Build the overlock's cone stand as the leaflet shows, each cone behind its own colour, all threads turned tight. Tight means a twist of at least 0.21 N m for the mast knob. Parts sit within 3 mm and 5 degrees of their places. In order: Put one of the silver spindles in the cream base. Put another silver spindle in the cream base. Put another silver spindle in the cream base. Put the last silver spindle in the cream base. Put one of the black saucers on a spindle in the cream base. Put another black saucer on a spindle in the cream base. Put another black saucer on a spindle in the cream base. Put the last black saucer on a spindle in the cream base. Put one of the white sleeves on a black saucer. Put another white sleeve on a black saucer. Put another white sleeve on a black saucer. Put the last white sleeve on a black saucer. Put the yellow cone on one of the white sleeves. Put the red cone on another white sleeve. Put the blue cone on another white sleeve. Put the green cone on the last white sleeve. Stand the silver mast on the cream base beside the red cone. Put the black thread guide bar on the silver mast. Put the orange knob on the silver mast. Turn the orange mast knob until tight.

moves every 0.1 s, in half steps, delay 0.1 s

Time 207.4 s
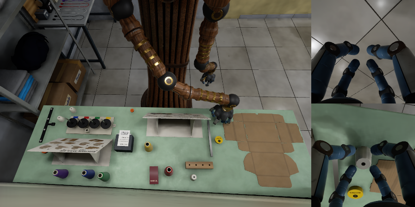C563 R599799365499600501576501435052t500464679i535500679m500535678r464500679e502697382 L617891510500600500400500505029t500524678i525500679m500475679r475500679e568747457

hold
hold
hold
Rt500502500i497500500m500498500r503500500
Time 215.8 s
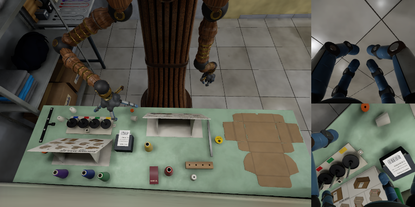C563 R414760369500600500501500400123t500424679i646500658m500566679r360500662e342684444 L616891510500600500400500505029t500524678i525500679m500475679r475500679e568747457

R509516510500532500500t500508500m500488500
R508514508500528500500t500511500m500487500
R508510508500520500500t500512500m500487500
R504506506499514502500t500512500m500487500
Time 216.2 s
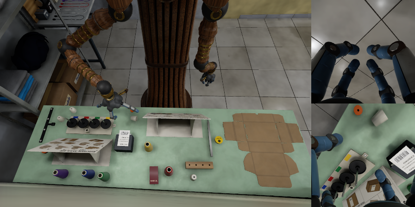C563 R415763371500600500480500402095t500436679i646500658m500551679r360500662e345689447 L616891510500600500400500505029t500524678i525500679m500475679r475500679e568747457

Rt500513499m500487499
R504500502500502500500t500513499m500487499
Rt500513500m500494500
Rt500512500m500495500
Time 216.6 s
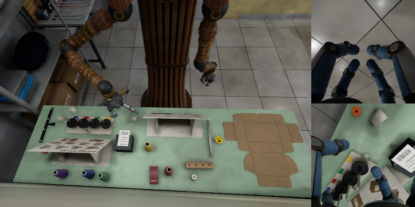C563 R415764371500600500477500403068t500450679i646500658m500538679r360500662e346691448 L616891511500600500400500505029t500524678i525500679m500475679r475500679e568747457

Rt500512500m500497500
Rt500502499m500496499
Rt500508496i496500503m500485494r497500497
R504498502t500503500i501500500m500499500r494500495
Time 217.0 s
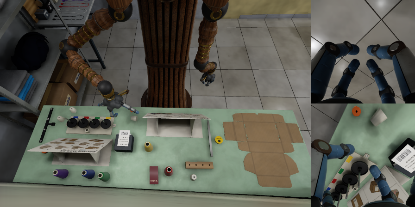C563 R415764371500600500477500403051t500461678i645500658m500532678r360500663e346691448 L616891510500600500400500505029t500524678i525500679m500475679r475500679e568747457

Rt500502501i501500499
R503498503t500500502
Rt500501500i501500500m500498500r497500497
Rt500510496i495500505m500485494r502500502
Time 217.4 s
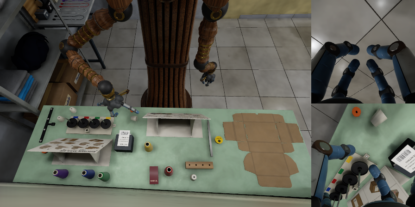C563 R416764371500600500477500403049t500464678i646500657m500532678r354500658e346691448 L616891510500600500400500505029t500524678i525500679m500475679r475500679e568747457

R502506501t500501500i500500501m500499500r500500499
R504524500t500500501m500505501
R508540501i502500498m500510504
R510546502500498500500
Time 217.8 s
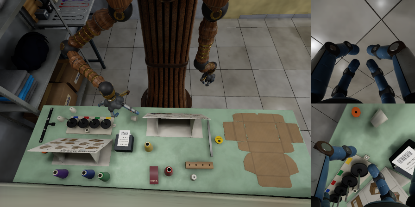C563 R416769371500600500477500403045t500467678i644500659m500532678r355500658e347693448 L616891511500600500400500505029t500524678i525500679m500475679r475500679e568747457

R508546501i502500498m500502501r499500500
R508546501i503500497
R510546502
R517542501
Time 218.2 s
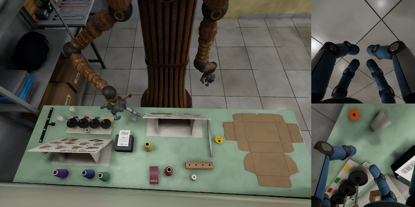C563 R418779371500600501478501403047t500466679i644500660m500533679r353500657e349696448 L616891510500600500400500505029t500524678i525500679m500475679r475500679e568747457

R522538501
R526532501
R530528500
R535524500
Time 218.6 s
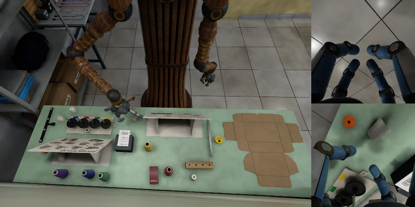C563 R423788371500600501478501403047t500466679i644500660m500533679r354500658e353702445 L616891510500600500400500505029t500524678i525500679m500475679r475500679e568747457

R533522499
R532520501
R526520501
R522522501
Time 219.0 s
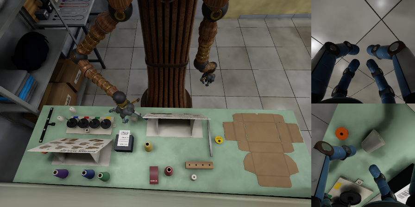C563 R430793370500600500478500403047t500466679i644500660m500533679r354500658e357707442 L616891510500600500400500505029t500524678i525500679m500475679r475500679e568747457

R514524502
R511526500
R511524500
R510522502
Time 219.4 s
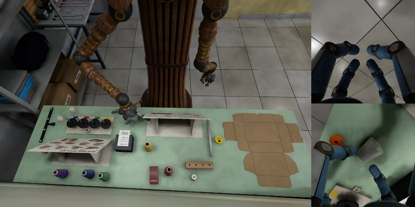C563 R432798370500600500477500403047t500466679i644500660m500533679r354500658e359709442 L616891510500600500400500505029t500524678i525500679m500475679r475500679e568747457

R507518503
R504508502
hold
hold
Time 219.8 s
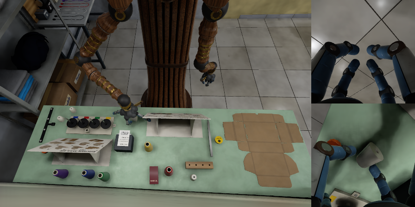C563 R434801370500600500478500403047t500466679i644500660m500533679r354500658e361710441 L616891510500600500400500505029t500524678i525500679m500475679r475500679e568747457

Rt500502500i502500498m500497500
Rt500505500m500495500
Rm500495500
Rt500504500i503500497m500494500
Rt500504500m500494500
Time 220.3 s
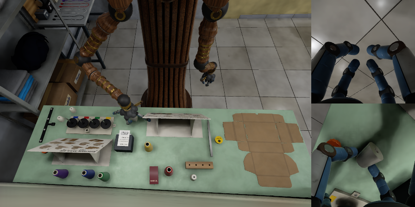C563 R434801370500600500478500403038t500471679i642500661m500528679r354500658e361710441 L616891510500600500400500505029t500524678i525500679m500475679r475500679e568747457

Rt500504500m500494500
Rt500504500m500494499
Rt500501500m500498499
Ri503500497m500498498r501500501
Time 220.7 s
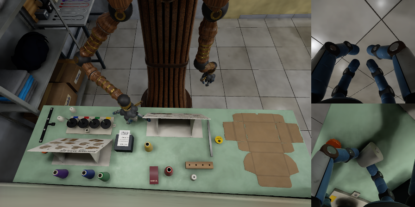C563 R434801370500600500477500403031t500474679i642500661m500524680r354500658e361710441 L616891510500600500400500505029t500524678i525500679m500475679r475500679e568747457

Ri502500498r502500501
R499500502m500498499r502500502
R489498504t500501499m500499500
R477498507r502500502
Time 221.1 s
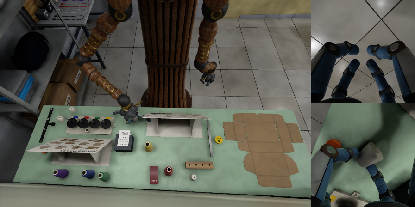C563 R433801371500600500477500403032t500474679i640500663m500525679r356500659e360710442 L616891510500600500400500505029t500524678i525500679m500475679r475500679e568747457

R472498509i503500497r501500501
R470498509
R470498509
R472498509
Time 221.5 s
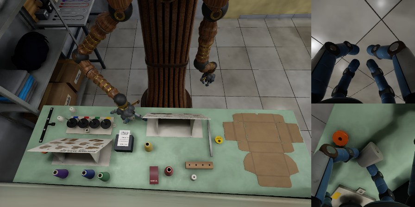C563 R426801372500600500478500403032t500474679i639500664m500525679r356500660e357707446 L616891511500600500400500505029t500524678i525500679m500475679r475500679e568747457

R472498509
R472498509
R472498509
R475498507
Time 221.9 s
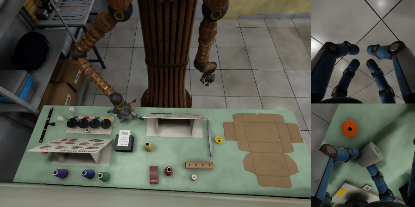C563 R420801374500600500477500403032t500474679i639500664m500525679r356500660e355704449 L616891510500600500400500505029t500524678i525500679m500475679r475500679e568747457

R489492504e490486502
R502486501
R509486500
R512486499
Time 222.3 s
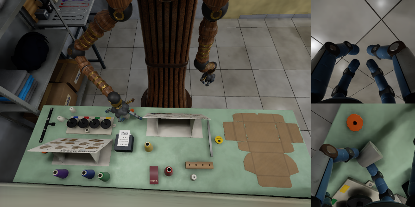C563 R418799374500600500477500403032t500474679i638500664m500525679r356500660e353701450 L616891511500600500400500505029t500524678i525500679m500475679r475500679e569746457

R514486498
R514488498
R512490499
R513490499
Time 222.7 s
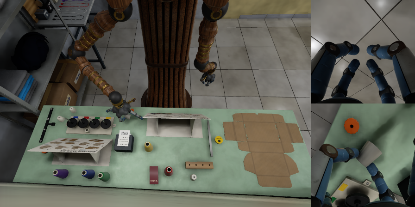C563 R421797374500600500477500403032t500474679i638500664m500525679r356500660e353702448 L616891510500600500400500505029t500524678i525500679m500475679r475500679e569746457

R516490498
R517492496
R517494496
R516494498
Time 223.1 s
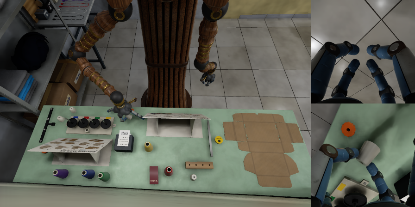C563 R424795373500600500478500403032t500474679i638500664m500525679r356500660e354703447 L616891511500600500400500505029t500524678i525500679m500475679r475500679e568746457

R516496498
R516498498
R517500496
R517500496
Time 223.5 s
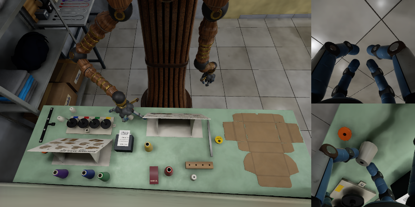C563 R428795372500600500477500403031t500474679i638500664m500525679r356500660e356705444 L616891511500600500400500505029t500524678i525500679m500475679r475500679e568746457

R516502498
R516504498
R514504498
R514504498
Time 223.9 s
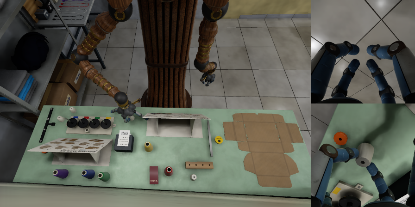C563 R431796371500600500478500403031t500474679i638500664m500525679r356500660e357706443 L616891510500600500400500505029t500524678i525500679m500475679r475500679e568746457

hold
R504500502
hold
hold
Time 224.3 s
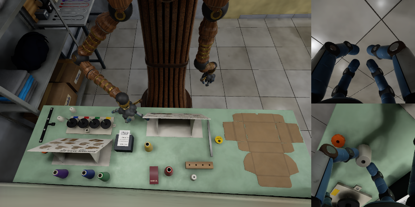C563 R432796371500600500477500403032t500474679i638500664m500525679r356500660e358707442 L616891510500600500400500505029t500524678i525500679m500475679r475500679e568746457

hold
R499496502t500504498i504500497m500494497r501500501
R490486502i501500499m500493497r504500503
R478472501t500505498i498500501r506500505
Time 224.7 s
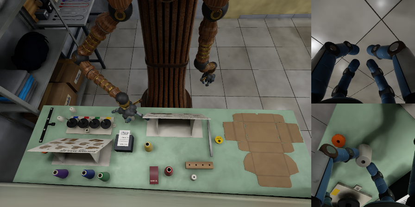C563 R432796371500600500478500403030t500474678i639500664m500524679r357500660e358707442 L616891510500600500400500505029t500524678i525500679m500475679r475500679e568746457

R464456502i496500503r507500505
R455446504r507500505
R453446503i501500499r506500504
R457452503t500505498i501500499m500492497r508500505
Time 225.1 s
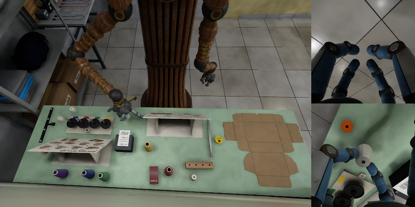C563 R423786371500600500478500403030t500475678i632500669m500524679r365500667e353701445 L616891510500600500400500505029t500524678i525500679m500475679r475500679e569746457

R468464503t500506497i499500500m500491496r508500505
R479472502500498500500t500505498m500492497r508500505
R481468498500496500500t500504498i502500499m500494497r508500505
R473458497500494500500i505500497r505500503
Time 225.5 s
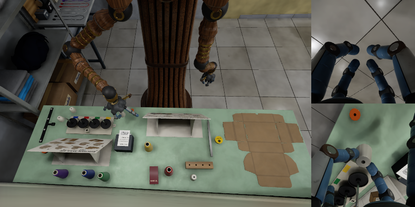C563 R416778371501600500479500402029t500475678i626500673m500524679r374500672e348695449 L616891511500600500400500505029t500524678i525500679m500475679r475500679e569746457

R456448496500488500500i506500496r502500501
R439442490500482500500i505500496
R424444489500478500500m500493497
R417450490500476500500t500505497i499500500m500492496r502500500e466426518
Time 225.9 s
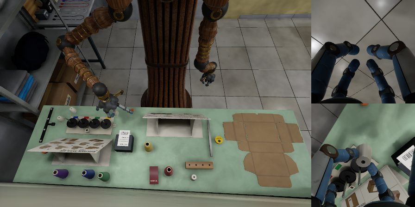C563 R402765369501600500492500400030t500475678i632500669m500524679r377500674e341682452 L616891510500600500400500505029t500524678i525500679m500475679r475500679e569746457

R413456488502476501500t500506497i494500504m500490495r503500501
R410462487500476500500t500507496i492500505m500489494r505500502
R405472487500474500500t500508496i492500505m500487494
R405482487499474502500t500509495m500486493r504500502
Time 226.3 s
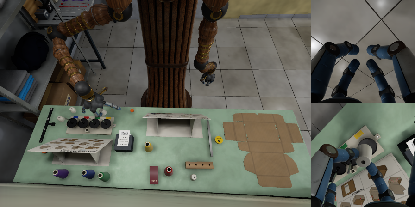C563 R382757366501600500512500401029t500475678i625500673m500523678r382500676e335668457 L616891510500600500400500505029t500524678i525500679m500475679r475500679e568747457

R403488486499474502500t500509496i496500502
R403492486499474502500e491462511
R403494486499474502500e491462505
R403494486499472502500i498500501
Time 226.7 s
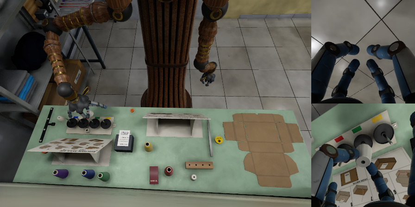C563 R360756363500600500532500405028t500475678i621500675m500523678r384500677e333659459 L616891511500600500400500505029t500524678i525500679m500475679r475500679e568747457

R403496486500472500500
R403496486499474502500
R403498486499474502500e496482494
R405498487499472502500e497484488
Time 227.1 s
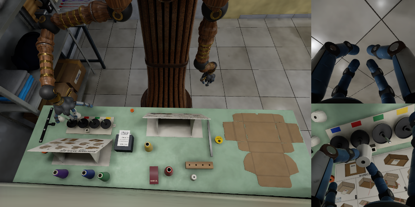C563 R338755359501600500551500414028t500475678i620500676m500523678r384500677e332655458 L616891510500600500400500505029t500524678i525500679m500475679r475500679e568747457

R410498487499474502500e498490484
R420498489499478502500e499494487
R440496493499484502500e499498487
R462496496499490502500e500500491
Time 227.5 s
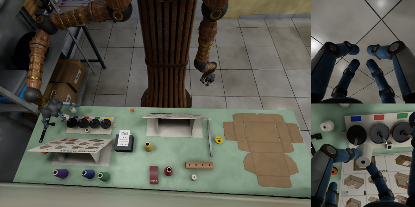C563 R320755356501600501565500424028t500475678i620500676m500523678r384500677e332654454 L616891510500600500400500505029t500524678i525500679m500475679r475500679e568747457

R483498499498494504500e500500496
R497498501
Rt500506497i498500500m500491496r501500500
Rt500504499i499500500m500495498r499500500
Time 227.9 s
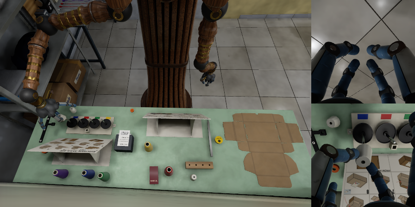C563 R317755356500600500568500426029t500475678i619500676m500523678r384500677e332654454 L616891510500600500400500505029t500524678i525500679m500475679r475500679e569747457

R503498503i501500499r496500498
R505504513496500505500i503500498r494500498
R507514525494500508500t500504498i504500498r495500497
R506518522494500508500
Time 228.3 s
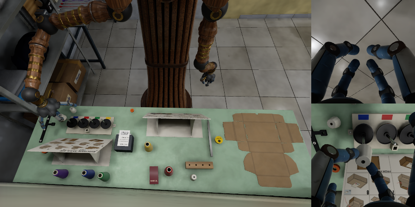C563 R318757358498600498567501426030t500475679i620500675m500524679r380500675e332654456 L616891510500600500400500506029t500524678i525500679m500475679r475500679e568747457

R505520513496500505500
Ri502500499r498500499
R504504502
R502498501
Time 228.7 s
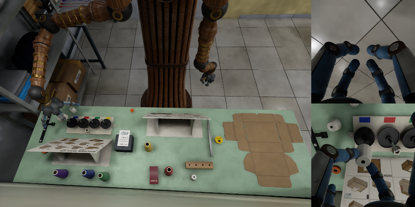C563 R318760360495600496567501426030t500475679i623500674m500524679r378500673e333656460 L616891511500600500400500505029t500524678i525500679m500475679r475500679e568747457

hold
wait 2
R501504503
R499512502
R500514500
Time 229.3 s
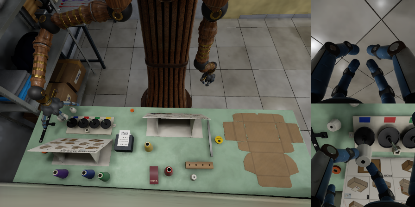C563 R318761360495600496567501426030t500475679i623500673m500524679r377500673e333657460 L616891510500600500400500505029t500524678i525500679m500475679r475500679e568747457

R502512501499500502500
hold
hold
hold
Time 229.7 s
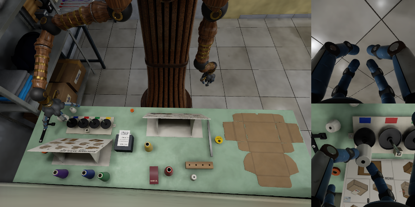C563 R318764360494600496567501426030t500475679i623500673m500524679r377500673e333658460 L616891510500600500400500505029t500524678i525500679m500475679r475500679e568747457

hold
R502520501e501508492
R500542500e505520489
R500554500e507532488
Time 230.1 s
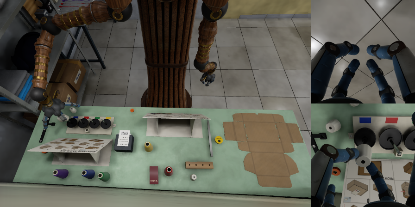C563 R318766360494600496567501426030t500475679i623500673m500524679r377500673e333659459 L616891511500600500400500505029t500524678i525500679m500475679r475500679e569747457

R500556500t500505497i499500500m500493497r501500501e508536486
R500550500t500507497i497500502m499492496r504500502e508532491
R501542503t500507496i495500502m499490495r505500503e507522494
R503530503t500508496i495500503m500488494r505500503
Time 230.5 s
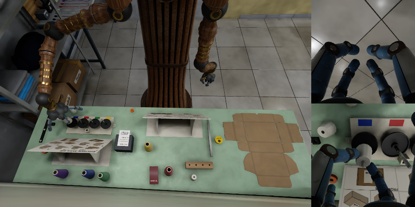C563 R317778359495600496567501426029t500475678i622500674m500524679r378500674e335666457 L616891510500600500400500505029t500524678i525500679m500475679r475500679e568747457

R502522501t500505498i495500502m501493497r504500502
R502510501t500503499i498500501m501495498r502500501
Ri502500499r498500499
Rt500505497i504500498m500494497r496500498
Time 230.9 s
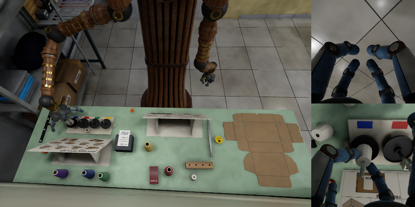C563 R317784359494600496567501426030t500475678i617500677m500524679r383500677e336669455 L616891510500600500400500505029t500524678i525500679m500475679r475500679e569747457

Rt500504498i505500498m500495498r495500497
Rt500503498i503500499m500496498r498500499
Rt500501500i499500500m500498499r501500501
Rt500499500i496500501m500501500r503500502
Rt500498500i497500501
Rt500498500m500502500
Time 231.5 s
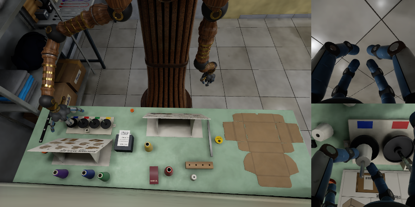C563 R317784359494600496567501426032t500474678i618500675m500525679r381500676e336669455 L616891510500600500400500505029t500524678i525500679m500475679r475500679e569747457

Rt500497500m500503500
Rt500495500i505500498m500507500r495500497
Rt500492500i516500491m500510500r485500491
Ri520500488r483500490
Ri518500488r484500489
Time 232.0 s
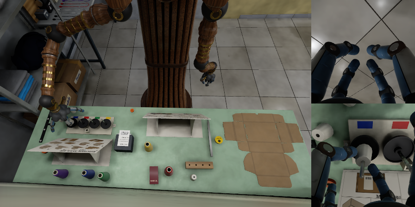C563 R317784359494600496567501426043t500468678i624500673m500531679r377500674e336669455 L616891510500600500400500505029t500524678i525500679m500475679r475500679e569747457

Ri513500490r486500490
Ri508500493r490500492
R501496503r493500494
R501480503i503500498r497500497
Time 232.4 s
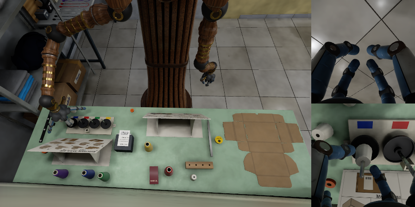C563 R317784359494600496567501426052t500464678i643500659m500536679r357500660e336669456 L616891510500600500400500505029t500524678i525500679m500475679r475500679e569747457

R502464501i502500499
R502462501
R502470501r499500499
R504484502
